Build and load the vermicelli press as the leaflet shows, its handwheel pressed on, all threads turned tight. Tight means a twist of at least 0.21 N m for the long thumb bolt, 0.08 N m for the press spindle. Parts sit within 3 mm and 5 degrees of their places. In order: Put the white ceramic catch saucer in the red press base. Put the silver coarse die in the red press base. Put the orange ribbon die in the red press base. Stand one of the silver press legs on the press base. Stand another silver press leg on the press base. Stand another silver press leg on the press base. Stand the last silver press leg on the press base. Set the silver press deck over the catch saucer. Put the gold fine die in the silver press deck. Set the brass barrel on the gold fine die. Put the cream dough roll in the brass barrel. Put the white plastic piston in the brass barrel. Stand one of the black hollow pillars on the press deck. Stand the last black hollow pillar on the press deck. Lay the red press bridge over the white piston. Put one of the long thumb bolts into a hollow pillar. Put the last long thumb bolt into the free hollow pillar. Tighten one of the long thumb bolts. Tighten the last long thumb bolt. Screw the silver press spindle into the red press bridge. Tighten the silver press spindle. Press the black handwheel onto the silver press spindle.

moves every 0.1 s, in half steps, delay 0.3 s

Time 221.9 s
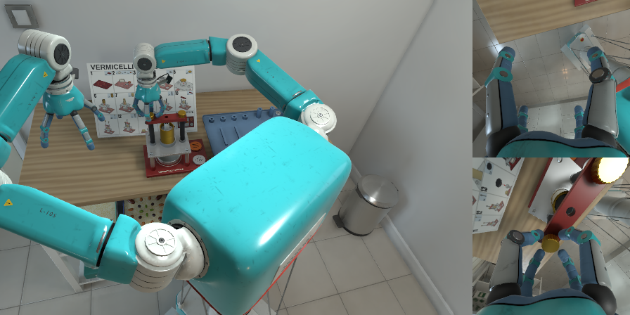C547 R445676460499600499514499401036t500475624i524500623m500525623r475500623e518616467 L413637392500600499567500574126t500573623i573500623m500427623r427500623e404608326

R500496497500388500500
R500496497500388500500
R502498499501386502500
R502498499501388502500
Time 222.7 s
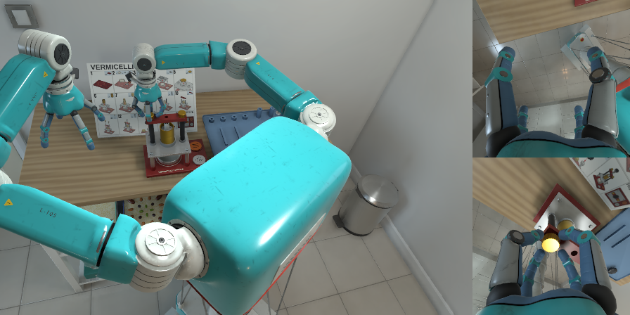C547 R445676460499600499598501522036t500475624i525500623m500525623r475500623e517620468 L413637392500600499567501574126t500573623i573500623m500427623r427500623e404608326

R502496499501388502500
R502496499501388502500
R502498499500390500500
R502498499502388499500
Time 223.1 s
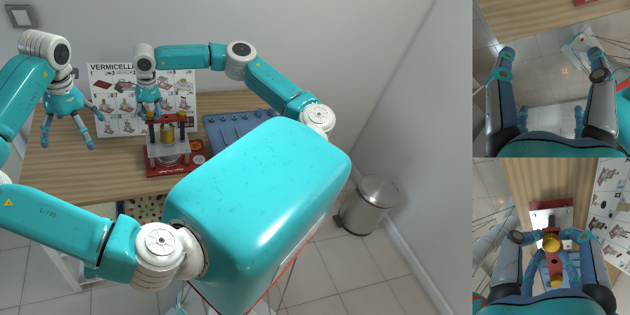C547 R445676460499600500550501587036t500475624i525500623m500525623r475500623e517622468 L413637392500600499567500574126t500573623i573500623m500427623r427500623e404608326

R502498496501388502500
R502496496501388502500
R503496500500388500500
R502496499500388500500t500505500i497500500m500496500r505500500
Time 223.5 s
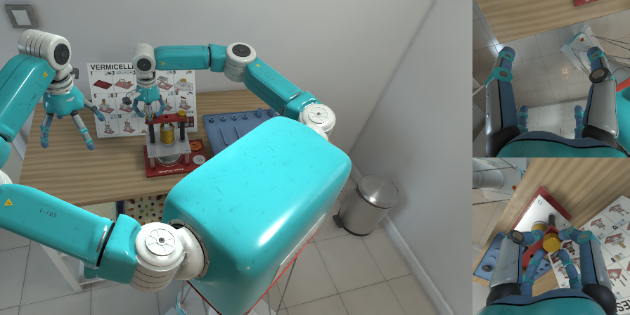C547 R445676460500600500470500595036t500475624i525500623m500525623r475500623e517623469 L413637392500600499567500574126t500573623i573500623m500427623r427500623e404608326

R502498499500388500500t500506500i496500500
R502498499501396502500t500506499i496500500m500495500r505500499
R502498499501432502500t500506499i496500500m500495500r506500499
Rt500505500i496500500m500495500r505500500
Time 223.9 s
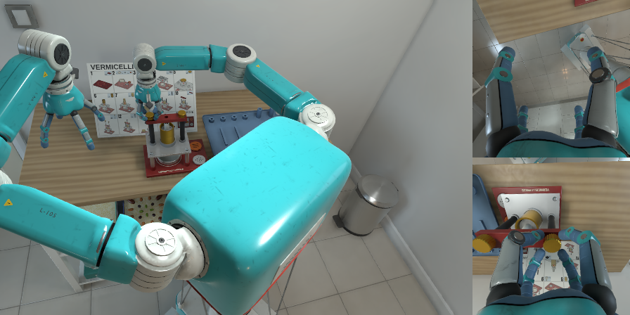C547 R445676460499600500410499543033t500478624i523500623m500524623r477500623e517624469 L413637392500600499567500574126t500573623i573500623m500427623r427500623e404608326

R500496497500496500500t500501500i496500500m500500499r499500500
Rt500501500i499500500m500498499r501500500
Rt500507497i492500497m500490496r510500496
R502498499500508500500t500512494i486500493m500483493r517500492
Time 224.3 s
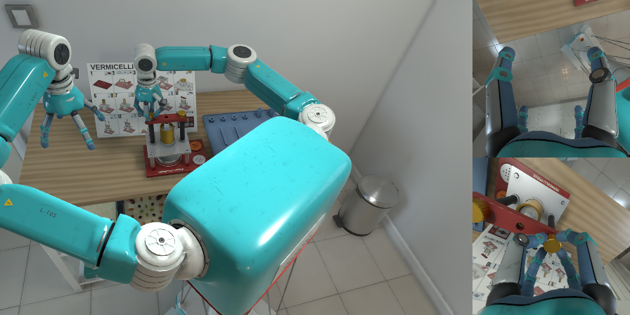C547 R445676460499600500400499504024t500483624i520500623m500521624r481500624e518625469 L413637392500600499567500574126t500573623i573500623m500427623r427500623e404608326

R502496499500546500500i486500493r517500492
R502496499500588500500
R502496499500608500500e499490498
R502496499500612500500
R502496499499612498500
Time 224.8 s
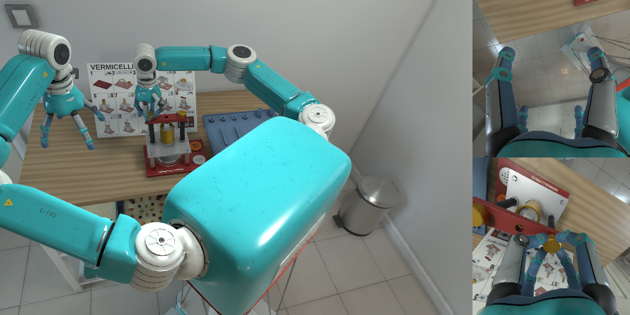C547 R445676460499600500401499517022t500484623i518500623m500519623r482500623e518625469 L413637392500600499567501574126t500573623i573500623m500427623r427500623e404608326

R502496499499612498500
R503496500500614500500
R503496500500614500500
R503496500500614500500t500512494i485500492m499483492r517500491
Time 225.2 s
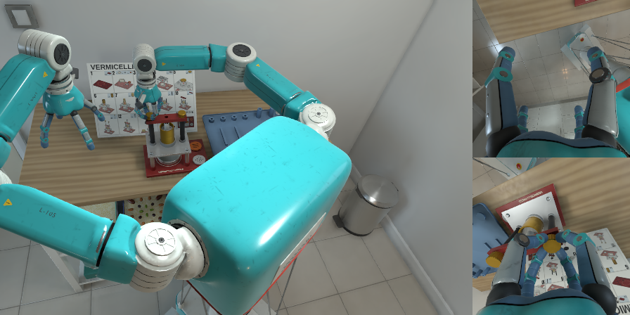C547 R445676460499600500444500583022t500484623i518500623m500519623r482500623e517623469 L413637392500600499567500574126t500573623i573500623m500427623r427500623e404608326

R503496500500612500500t500514493i483500491m499481491r519500490
R503496500500612500500t500515491i481500489m499479489r521500488
R504496499500614500500m499479489
R504496499500612500500t500515492i481500490e502490499
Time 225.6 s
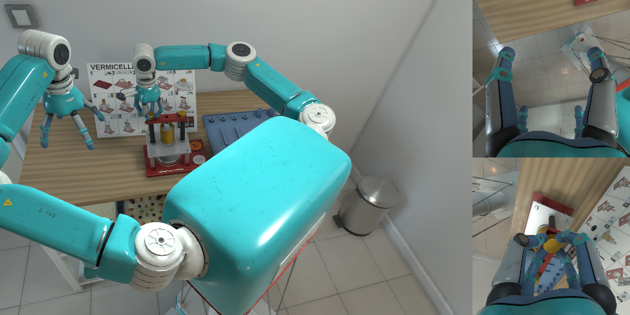C547 R445676460500600500524500597022t500484623i518500623m500519623r482500623e517622468 L413637392500600499567500574126t500573623i573500623m500427623r427500623e404608326

R504496499499612498500m499480490
R504496499500614500500
R504496499500614500500
R504496499500612500500
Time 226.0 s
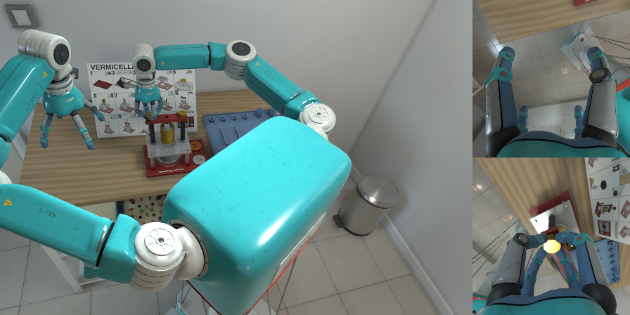C547 R445676460500600500582500557022t500484623i518500622m500519623r483500623e517621468 L413637392500600499567500574126t500573623i573500623m500427623r427500623e404608326

R503496498498610501500
R503496498498612501500
R503496498499614498500
R505496496499614498500e502484496
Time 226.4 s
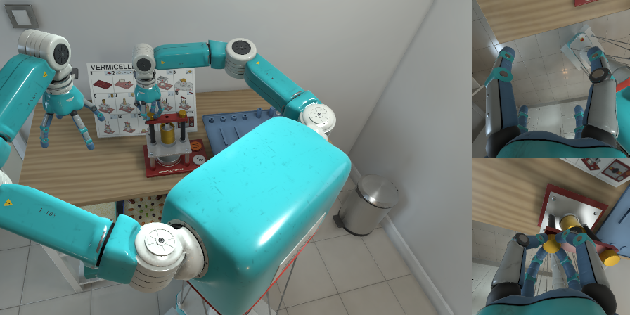C547 R445676460500600500595500468022t500484623i518500622m500519623r483500623e517619468 L413637392500600499567500574126t500573623i573500623m500427623r427500623e404608326

R505496496500612500500
R503496498500610500500
R503496498499612498500
R503496498499612498500
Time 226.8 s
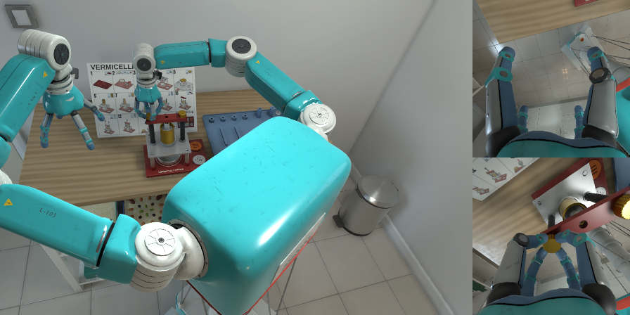C547 R445676460499600499540500408022t500484623i518500622m500519623r483500623e517617467 L413637392500600499567500574126t500573623i573500623m500427623r427500623e404608326

R503496498500612500500t500511494i486499493m499484493r516499492
R502496496500614500500t500504498i495500498m500494498r506500498
R502496496500606500500t500499500i501500500m500501500r499500500
R502496499500568500500t500498500i502500500m500502500r498500500
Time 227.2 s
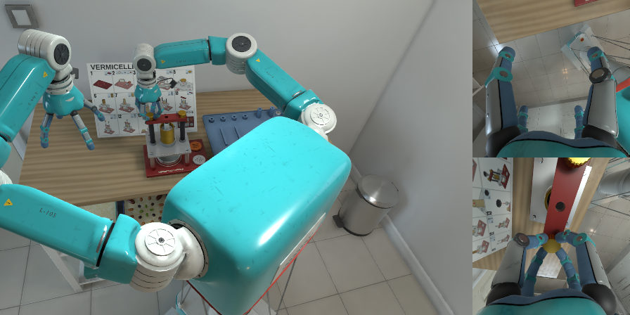C547 R445676460499600499461499408022t500484623i518500622m500519623r483500623e517615467 L413637392500600499567500574126t500573623i573500623m500427623r427500623e404608326

R502498499500518500500t500497500i503500500m500503500r497500500
R502498499500458500500t500496500i504500500m500504500r497500500
R502498499500412500500t500494500i505500500m500505500r496500500
R502496499500392500500i503500500m500502500
